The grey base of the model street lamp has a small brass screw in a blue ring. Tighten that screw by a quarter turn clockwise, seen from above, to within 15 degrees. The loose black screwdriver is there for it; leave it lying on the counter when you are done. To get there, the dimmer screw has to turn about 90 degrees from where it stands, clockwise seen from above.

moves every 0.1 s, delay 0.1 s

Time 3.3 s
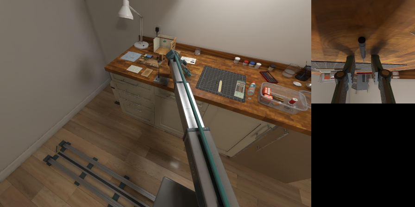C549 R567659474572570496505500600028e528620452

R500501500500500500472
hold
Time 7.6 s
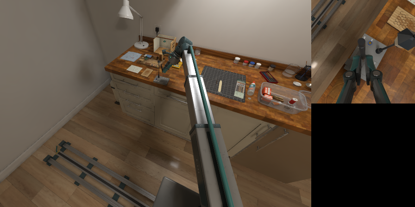C549 R511636452443582497482491598006e543591429

R475517506502499519500
R480515506
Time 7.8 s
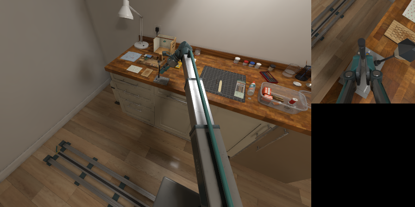C549 R506639453432573498482487598006e545598430

R487510504
R493507502
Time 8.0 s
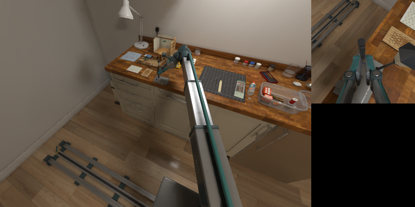C549 R503642454428569498483485597006e544605431

hold
R500502500
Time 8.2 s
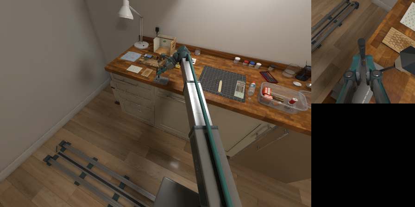C549 R502642454427569498483485597006e543605431

hold
R500501500
hold
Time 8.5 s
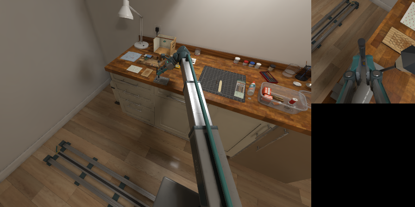C549 R502643454428569498483485597006e543606431

hold
R501501501500501501500
R501502502
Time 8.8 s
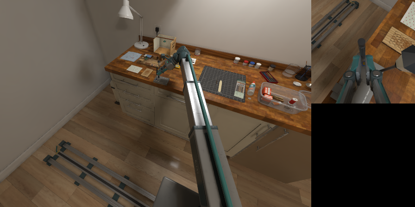C549 R502643454428569498483485597006e543606431

R502503502500502502500
R501504502
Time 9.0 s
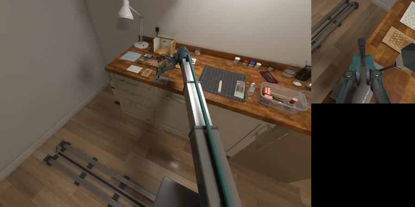C549 R502643455427568498484485598006e544606431

R501503502
hold
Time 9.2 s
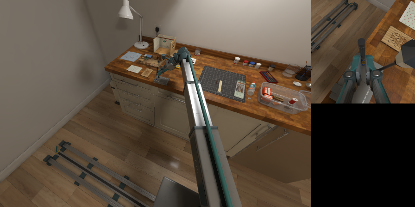C549 R502644455426568499485485598006e544607431

R500500501500501500500
R500500500
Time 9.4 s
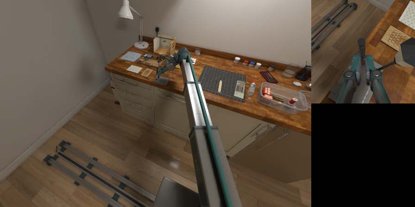C549 R503644455426567499485485598006e544607431

hold
hold
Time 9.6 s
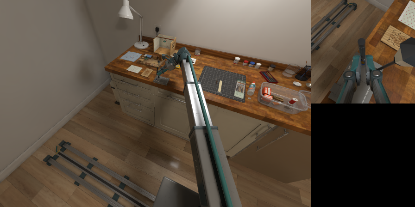C549 R503644455426567500486485598006e544607431

R500501500
hold
R500502500
R500503500
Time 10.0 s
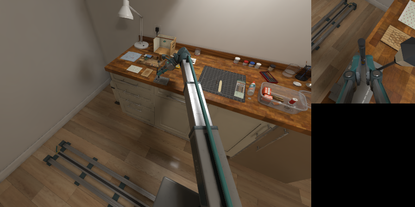C549 R503644455426568500486485598006e544608431

hold
hold
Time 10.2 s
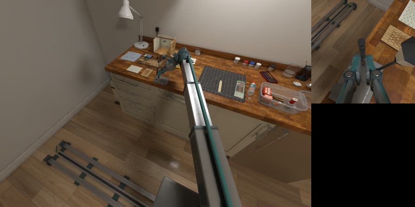C549 R503645455426568500486485598006e544608431

hold
hold
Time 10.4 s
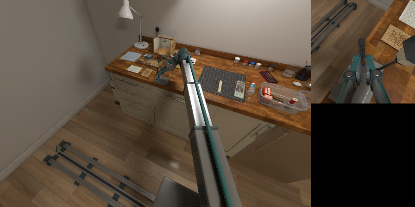C549 R503645455426568500486485598006e544608430

R499500499500505499500
R499500499499511498500
R498499498498518498500
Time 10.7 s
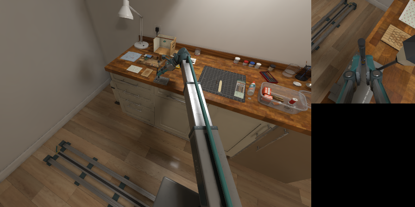C549 R502645455427568501488485598006e544608429

R498499498497522499500
R498499498497524499500
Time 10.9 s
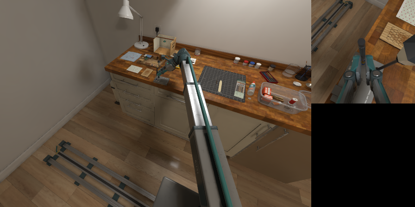C549 R502645455428569506495486599006e543608427

R498499498497525500500
R498499498497525500500
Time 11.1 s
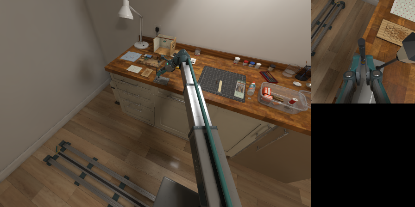C549 R502645455430569516511488599006e542607420

R498499498497525500500
R498500498497525500500
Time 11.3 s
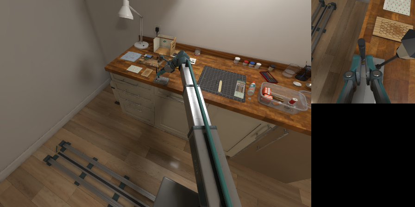C549 R501645454432570522521490597006e541607417

R498500498497525500500
R498500499497525501500
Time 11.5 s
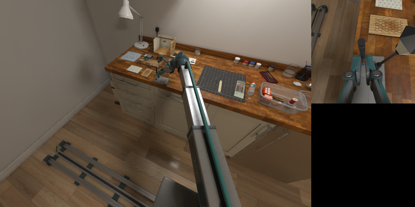C549 R501645454435570530534491594006e539607412

R498500499497525501500
R498500499497525501500
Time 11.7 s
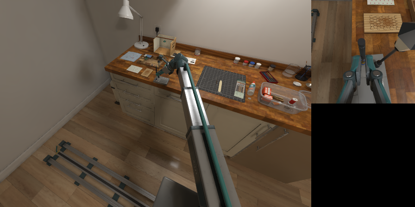C549 R506645455440571538547493588006e541607409

R498500499497525502500
R498500499497525502500
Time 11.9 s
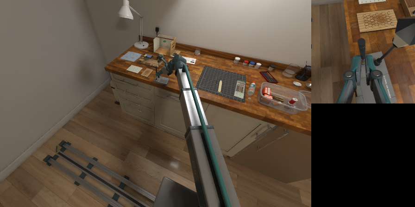C549 R501645454446571546561495579006e532606402

R498499499497525502500
R498499498498525501500
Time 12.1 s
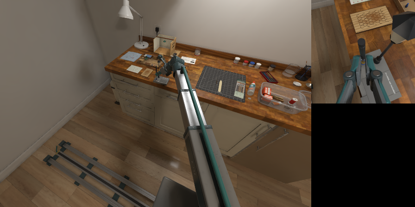C549 R500645454452571551571497570006e529606399

R497500498499525501500
R497500498500525500500
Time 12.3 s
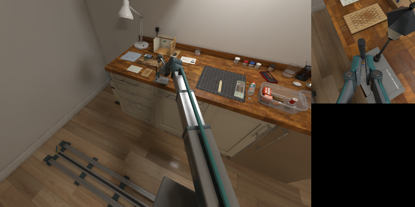C549 R500645453459572556580499560006e525606396

R497500498500525500500
R497500498500525500500
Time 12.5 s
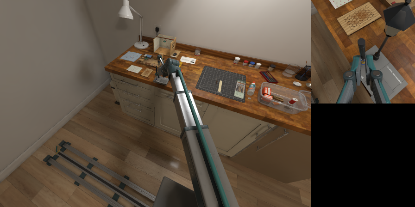C549 R500645453465572560586499551006e523606394

R497500499500525500500
R497500499500525500500
